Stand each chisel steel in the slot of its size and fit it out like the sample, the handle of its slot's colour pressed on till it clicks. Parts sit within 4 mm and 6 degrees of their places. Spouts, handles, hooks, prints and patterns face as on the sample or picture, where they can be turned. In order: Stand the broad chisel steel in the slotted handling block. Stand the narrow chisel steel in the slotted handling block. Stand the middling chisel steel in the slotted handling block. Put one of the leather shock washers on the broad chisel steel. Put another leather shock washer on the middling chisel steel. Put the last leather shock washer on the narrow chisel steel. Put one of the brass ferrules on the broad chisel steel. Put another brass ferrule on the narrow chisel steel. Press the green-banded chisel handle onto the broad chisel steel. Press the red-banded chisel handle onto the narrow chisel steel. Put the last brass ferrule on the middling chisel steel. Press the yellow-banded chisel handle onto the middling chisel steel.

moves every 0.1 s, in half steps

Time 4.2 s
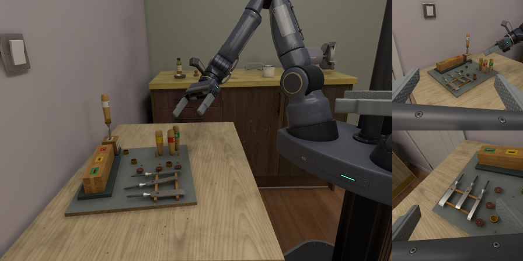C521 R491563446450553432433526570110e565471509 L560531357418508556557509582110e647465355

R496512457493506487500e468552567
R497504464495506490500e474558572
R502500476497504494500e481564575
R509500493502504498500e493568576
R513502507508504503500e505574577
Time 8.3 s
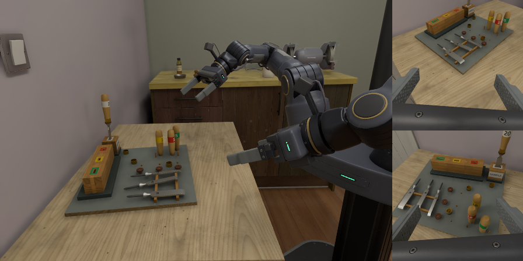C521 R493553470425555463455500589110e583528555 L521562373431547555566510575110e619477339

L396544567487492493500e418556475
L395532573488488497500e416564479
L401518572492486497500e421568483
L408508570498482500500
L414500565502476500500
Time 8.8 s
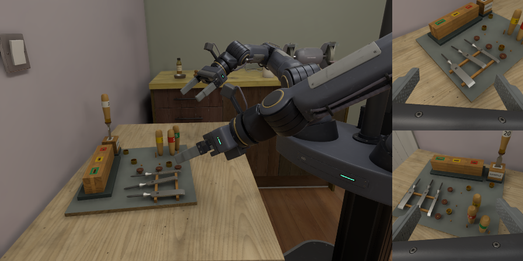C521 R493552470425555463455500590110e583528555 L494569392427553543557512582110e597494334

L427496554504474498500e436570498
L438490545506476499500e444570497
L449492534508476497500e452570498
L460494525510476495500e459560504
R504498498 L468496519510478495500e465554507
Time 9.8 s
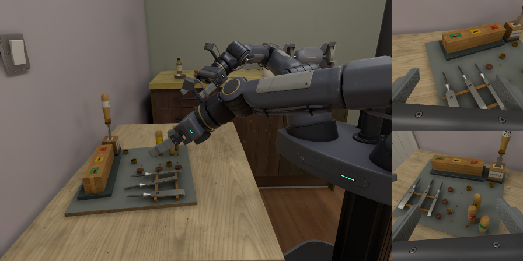C521 R493553470425555463455500589110e583528555 L476568403420554524529500596110e578518336

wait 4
L504496498
L506496499
hold
hold
hold
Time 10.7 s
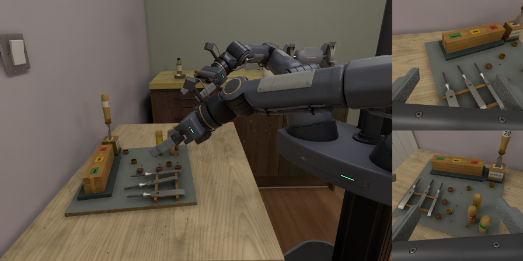C521 R493552470425555463455500589110e583528555 L476567403420554524529500596110e578518336

R505494490494492497460 L502518500499494492460
R508488481488484495460 L502538500498486482460
R508482473483478492460 L502554500498480476460
R511478467479476492460 L504560498498478474460
R511478467477474492460 L504564498496476472460
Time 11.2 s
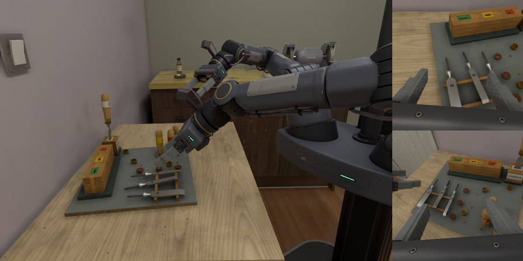C521 R494550465434553446443513582076e582533556 L476578403427567514516498599078e573519342

R513478467477472492464 L506566501497476470460
R515478467477472492500 L506566501497476470474
R515476465477472492500 L506564501496476472500e468534545
R513476465477472490500 L506554501496480476500
R513476467479472490500 L506544501498484480500
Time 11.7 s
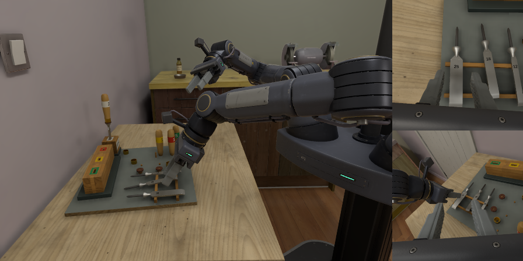C521 R497544456455543421427534560040e572549555 L477595404446584498495499600038e565526354

R515478469479474492500 L504524498499490488500
R515476469477472492500
R515476471477472492500
R515476471479474492500
R512478475483478492500
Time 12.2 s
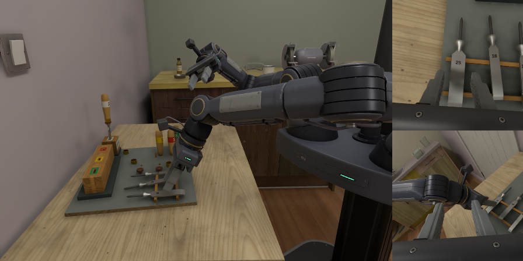C521 R500538448480528406419549532040e561562549 L477598404451587495490500600038e564528357

R512482479485482493500
R509488489490488495500 L502498500
R504494496
hold
hold
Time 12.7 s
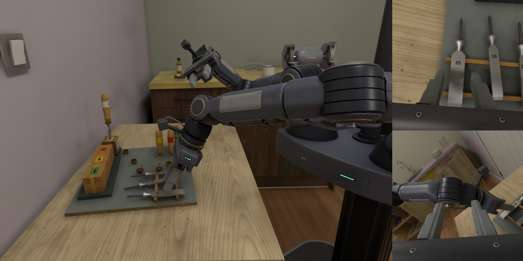C521 R501536446490521403418554521040e556566547 L477598404451587495490500600038e564528357

L500512498
L498528498
L498534498
L498530500
L500520500
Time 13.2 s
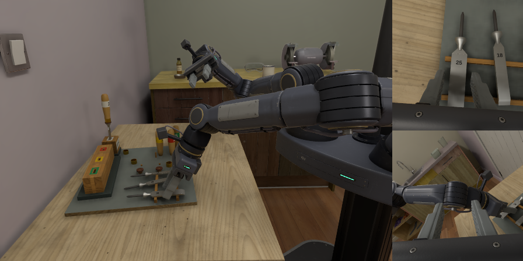C521 R501536446489521403418554521040e556566547 L476605403451587495490500600038e563531358

hold
hold
L502496498500500500478
hold
L502498500
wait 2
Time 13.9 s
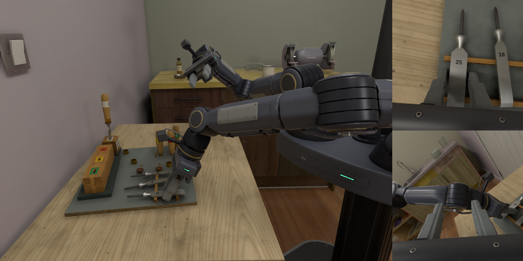C521 R501536446489522403418554521040e556566547 L476606404451587495490500600024e562532358

hold
hold
hold
L504482500504504502490
L504464504508510503500
L507454511516518505500
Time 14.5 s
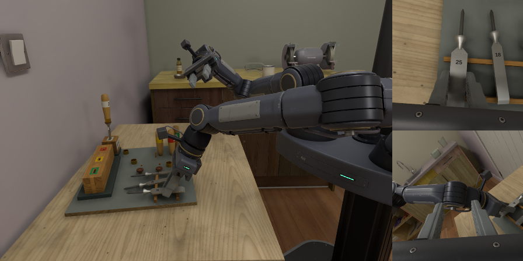C521 R501536446489521403418554521040e556566547 L476603404450586499493497600023e564531356

L512456519522526506500
L516454521526528506500
L518456524526530506500
L518456524526530506500
L520458524526530506500
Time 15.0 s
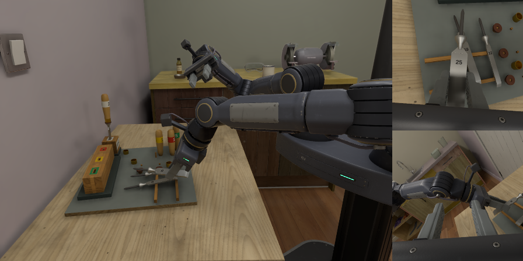C521 R501536446489521403418554521040e556566547 L480591410449581530519477595023e570532343

L520458526526530506500
L522456526526530506500
L522456524526530506500
L522456524526530506500
L522456524526530506500
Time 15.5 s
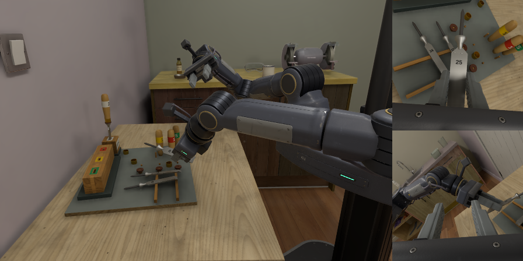C521 R501536446489521403418554521040e556566547 L485580416457568560545458579023e574543336

L522454524526530506500
L522454522526530506500
L522456520526528506500
L524454520526528506500
L524454520526530506500
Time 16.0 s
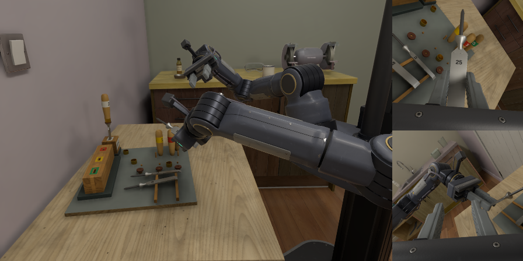C521 R501536446489522403418554521040e556566547 L490569422473549583565446553023e574554337

L526454522526530506500
L526454520526530506500
L526454520526530506500
L526454520526530506500
L525454518526528506500
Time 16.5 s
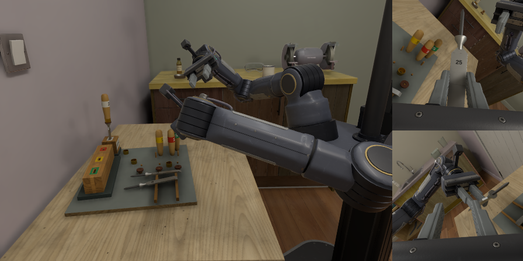C521 R501536446489522403418554521040e556566547 L496557428497527596579441519023e570560345

L525454516524528506500
L527454516526530506500
L527456516526528506500
L523460514522526504500
L519466510518520504500
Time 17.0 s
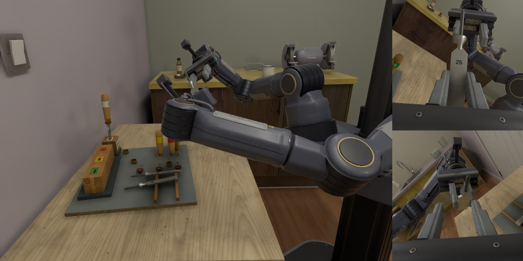C521 R501536446489522403418554521040e556566547 L502546432521506598582445486023e564559356

L514480505510512503500
hold
hold
hold
R501502486
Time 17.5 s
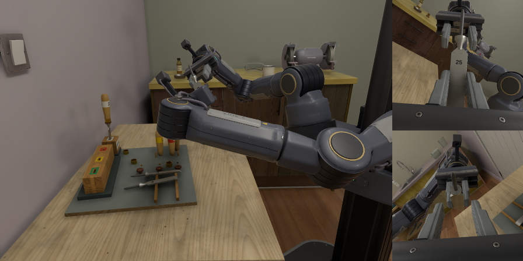C521 R501536446489521403418554521040e556566547 L503544433526502596582446479023e563558359

R500504472
R500506458
R500508454502500500500
R500508460
R500504472
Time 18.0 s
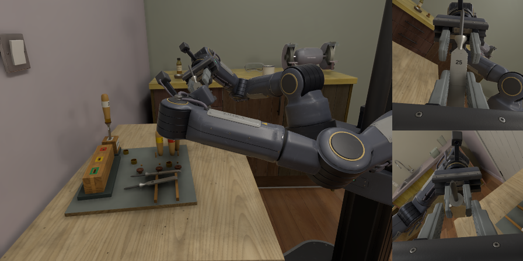C521 R500538436490522403418554521040e551564544 L503544433526502597582446479023e563558359

R501502484
hold
hold
R504498500500500500477
hold
hold
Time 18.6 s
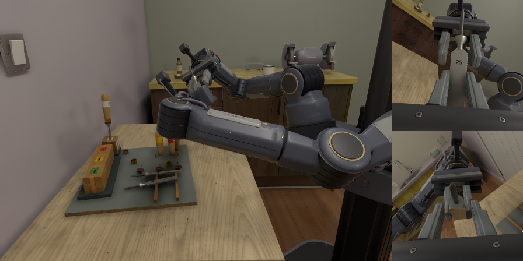C521 R500539434490522403418554521033e550564544 L503544433526502597582446479023e563558359

hold
hold
hold
hold
R502496500500500502490
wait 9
R504496500
hold
hold
hold
L502498498500500500515
hold
hold
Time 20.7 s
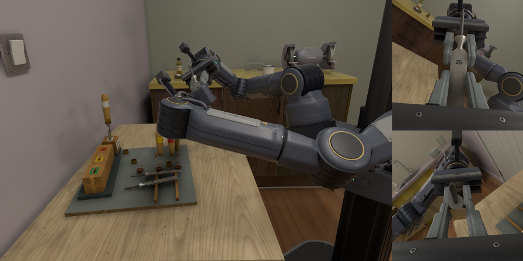C521 R500538434489523403418553522023e550564544 L503543433526502596582447479023e563558359

hold
hold
hold
L501498492500498500500
L496500476498496500500
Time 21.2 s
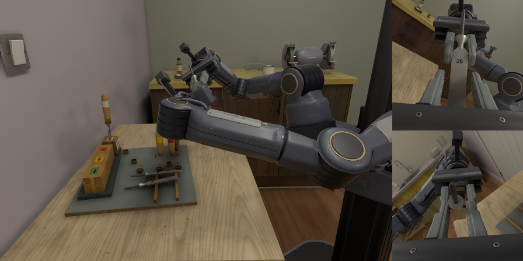C521 R500538435489522403418553521023e550564544 L503544431525502597582446480038e563558358

L491504465494488499500
L487508467488478499500
L485514471482470500500
L484518473482466500500
L484524477482466500500
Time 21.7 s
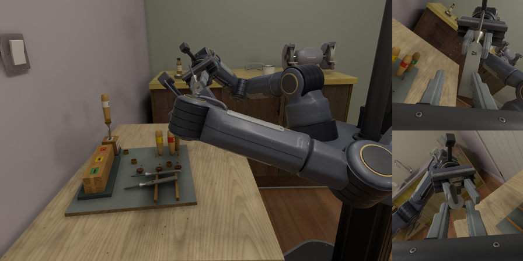C521 R501538435489522403418553521023e550564544 L498547423502515599583445506038e569560346

L486528479482466500500
L488530481482468500500
L488532481482468500500
L487534483482466500500
L489532485482466500500e527492464
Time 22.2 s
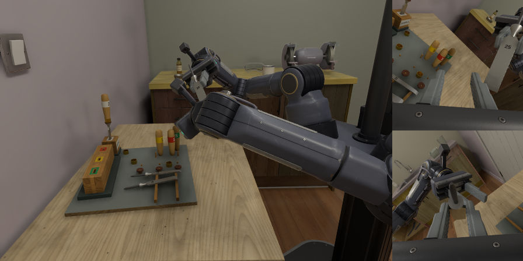C521 R501538435489522403418553521023e550564544 L494556419473531591576449540038e577560334

L491534485482468498500
L491534483482468500500
L491534483482466500500
L491534483480466500500
R492502495502504500500 L491532483482468498500
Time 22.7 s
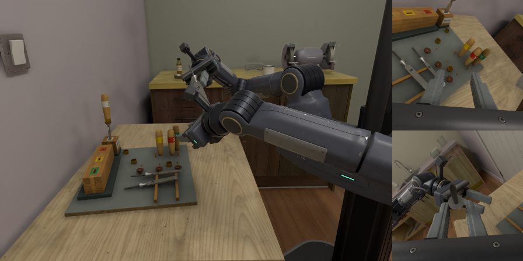C521 R500538434489522403418553522023e550564544 L491566415448545572559459569038e583551325

R475510492508510499500 L491532483482468498500
R455518486514518499500 L493534483482466500500
R439526481520524500500 L495534484482466500500e495410514
R430532480522528500500 L497532484482468498500e488436523
R424534477522528500500 L495532484482468498500
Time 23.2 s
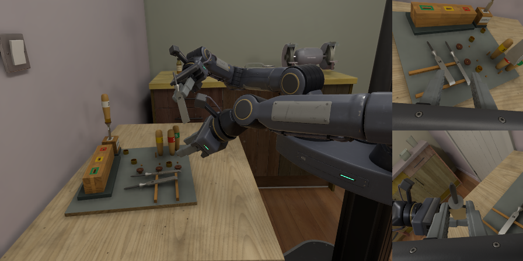C521 R485545430472537412425549545023e545550544 L489575410430556545535472589038e583530327

R424532479524530500500 L493532483482466500500
R426530479524530500500 L494530481482466500500
R425530481524528500500e460408456 L496530482482466500500
R425532481524528500500e455418444 L498530482482466500500
R425532481524530500500e453428436 L498532482482466500500
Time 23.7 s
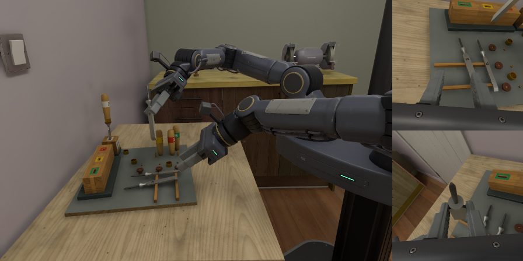C521 R464555425452555432440536571023e534526534 L487584406421560512506488599038e576532333

R427530482524530500500e452442430 L498530482482466500500
R427528484524530500500e450460425 L499526484484468501500
R425528483524530500500 L499522486486472501500
R427528484524530500500 L501516488490482501500
R429526484524530502500 L503506494494492499500
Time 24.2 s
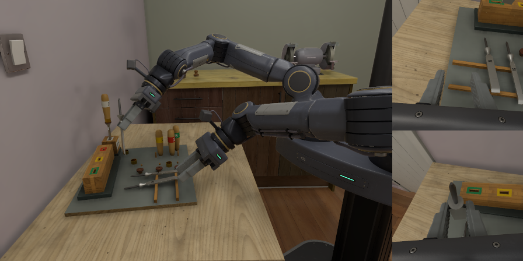C521 R444563420438567460462519590023e521516514 L486591402421560487483500599038e569534343

R427528482524530502500
R427528484524530500500
R435526484522526500500
R449520487518522500500
R468512493512516501500
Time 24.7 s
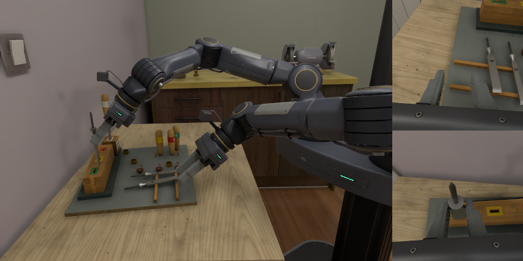C521 R427570416432572488484502599023e511519490 L486590402421560486483500599038e569534344

R488504497
hold
hold
hold
R494506497
R488516497500500498500
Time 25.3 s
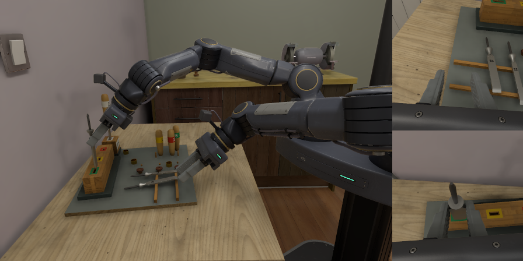C521 R426571416431572490485500599023e510520487 L486590402421560486483500599038e569534344

R492522497 L502500500
R498526498e492524495
R502534498
R504544500
R502546500
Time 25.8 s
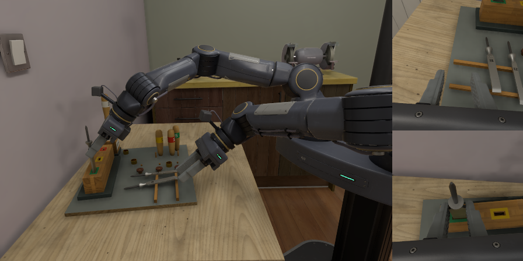C521 R424580416432573490485500599023e508526486 L486591402421560486483500599038e568534344

R502540500
R504522500
hold
hold
R502498498500500500515
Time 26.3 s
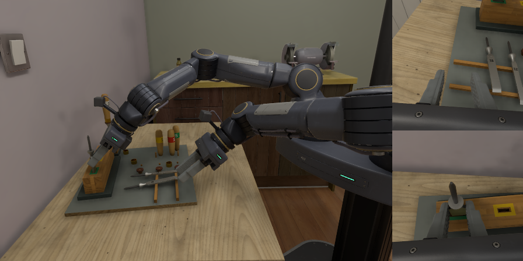C521 R424586416432572490485500599023e507528486 L486591402421560486483500599038e568534344

hold
hold
hold
hold
hold
R506498501500500500489
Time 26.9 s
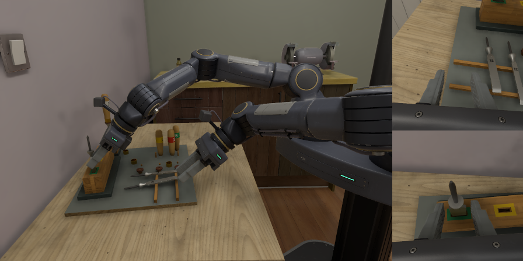C521 R424586416432572490485500599038e507528486 L486591402421560486483500599038e568534344

R524494504498498500500
R541490508494496499500
R563478520484492495500
R574470529475486492500e532484595
R579462537469482489500
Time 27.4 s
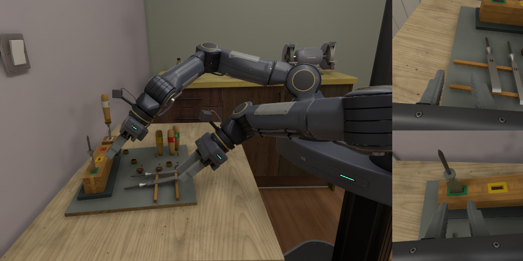C521 R438581420436572475478514597027e512524499 L486591402421560486483500599038e568534344

R579460539469482489500
R577458539469482489500
R577458539467480489500e565502600
R577458541467480489500e568516594
R577458541469482489500e569530586
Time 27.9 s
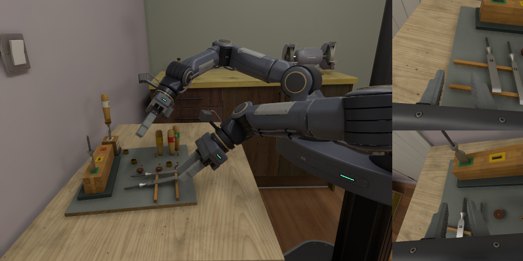C521 R458571431450567445466543584027e528522527 L486591402421560486483500599038e569534344

R579456541469482489500e571548583
R579456541467482489500e570570574 L502498502500500500488
R577456541467482489500e570584566 L496504518
R579454543467480489500e570592554 L487508539
R577454543469480489500e567592542 L476514564
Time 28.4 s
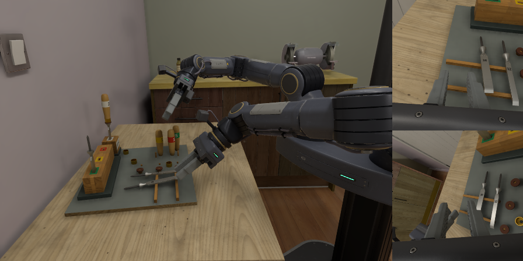C521 R478560443466551421460568562027e548538546 L484592408422560486483500599026e566535348

R579452543467482489500e564594530 L470520586
R581452543467482489500e566588524 L467522598
R578454545467480489500 L468522596
R578452545467480491500 L473516574
R578452545467480489500 L483512551
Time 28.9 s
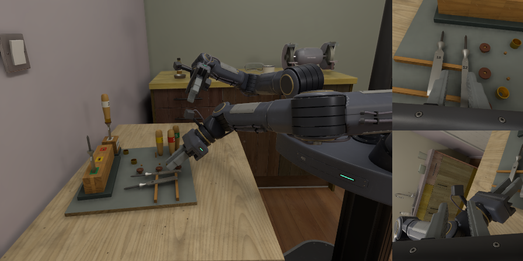C521 R498548455484528405459585532027e565560552 L475598431422561486483501598026e558541371

R578452545469482489500 L494502524
R578452545469482489500 L499500508
R567458540473484492500e535562487
R548470528478488494500e514560479
R525484516488492497500e503540484
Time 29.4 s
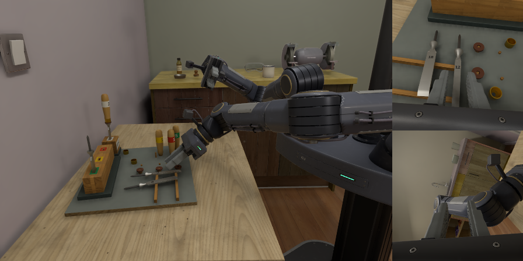C521 R514539464498507400464593507027e576575550 L475598433422560486483500599026e558542374

R510492505
hold
hold
L498510500
L496524500
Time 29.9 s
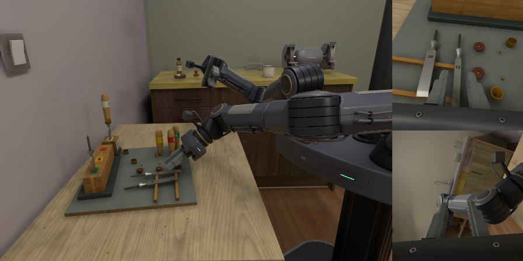C521 R514538465499506400464593506027e576576549 L474600433422560486483500599026e558543375

L494532499
L496530500
L498518498
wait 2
L502498500500500500481
hold
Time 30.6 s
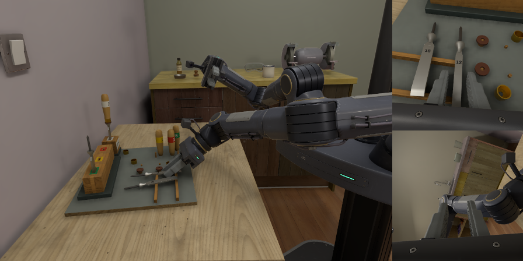C521 R514538465499506400464593506027e576576549 L473605432422560486483500599026e557546376

hold
hold
hold
hold
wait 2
L504480500506504501500
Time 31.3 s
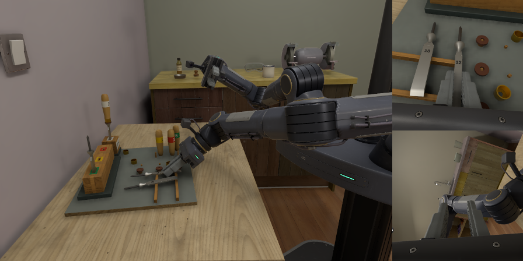C521 R514538465499506400464593506027e576576549 L473605432422561486483500599010e557546376

L508464503510506501500
R504498498 L517454508520512500500
L529452515528518500500e512492437
L535452515532520499500e516500429
L537454517534520499500e520502431
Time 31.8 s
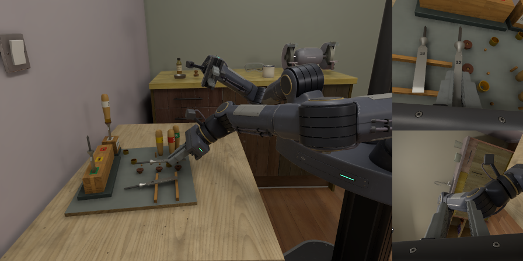C521 R514538464499506400464593506027e576576549 L478595435422562508495481598010e560543363

L537452517534520499500
L539454515534520499500
L539454515534520499500
L539454515532520499500
L539452515532522499500
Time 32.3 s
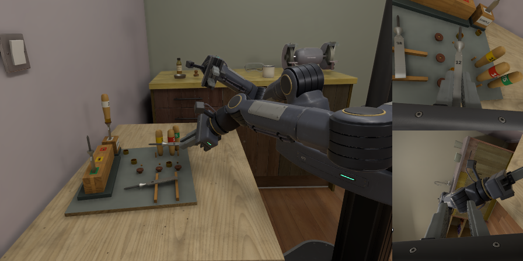C521 R514538465499506400464593506027e576576549 L488583440427555540511452587010e567544347

L539452515534522501500
L539452515534520501500
L541450516534520499500
L541450516534522499500
L541450514532522499500e521494472
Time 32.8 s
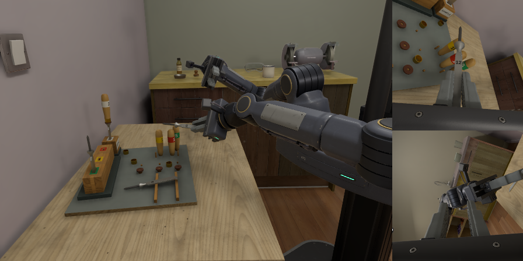C521 R514538465499506400464593506027e576576549 L498570444438538568526428564010e573546336

L541452514532520499500e518482475
L541450514534520499500e516482477
L539452511532518499500e516526483
L535456509528518498500e515588491
L539452511530520499500e516622503
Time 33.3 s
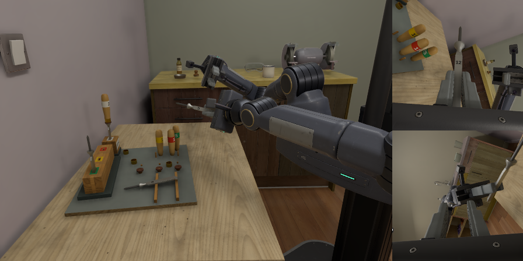C521 R514538465499506400464593506027e576576549 L507558447451517586533413537010e578551331

L543450512534520499500e519634518
L545446510534520501500e517622532
L543448508534522501500e515598533
L539452507532520501500e509570531
L534458507526516500500e506546525
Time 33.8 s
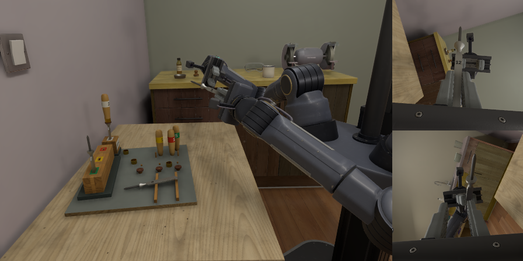C521 R514538465499506400464593506027e576576549 L517545449468490594536407503010e582578337

L526472504516510499500e504530518
Le501514510
L504498500502502500500e500504504
hold
hold
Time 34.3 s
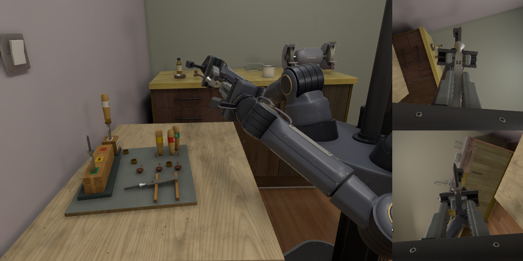C521 R514538465499506400464593506027e576576549 L520542450473483595536407494010e582582339

R503500486
R502502472
R504502458
R504502452
R504502456
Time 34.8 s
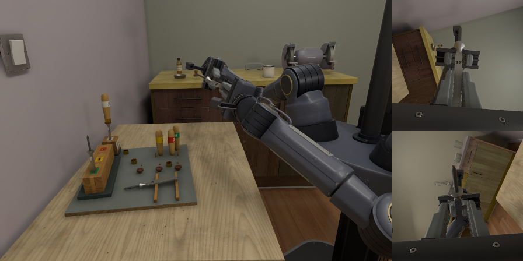C521 R514539457499506400464593506027e573576548 L520542450473483595536407494010e582582339

R503500468
R501498484
R503498494
hold
R504498500500500500480
hold
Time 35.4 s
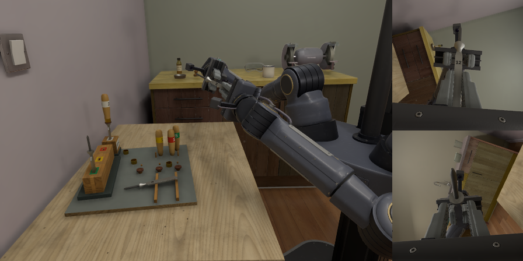C521 R514539453499506400464593506027e571576548 L520542450473483595536407494010e582582339

hold
hold
hold
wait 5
L502498498500500500515
hold
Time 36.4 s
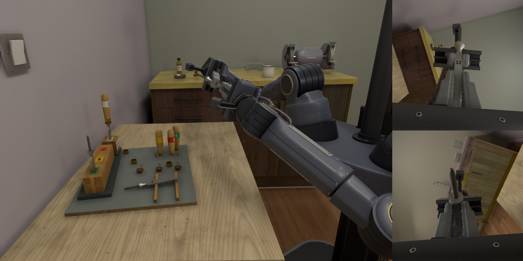C521 R514539453499507400464593507011e571576548 L520542450473483595536407494010e582582339

hold
hold
hold
hold
L505502490498498500500
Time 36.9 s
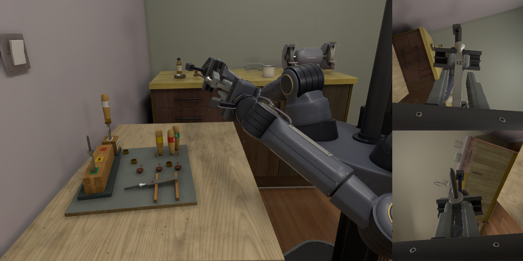C521 R514539453499506400464593506011e571576548 L520542450473483595536407494025e582582339

L508506475496498500500e515482469
L503514462488494499500e516456451
L486526459476488498500
L471536465466484497500
L464538473464484497500
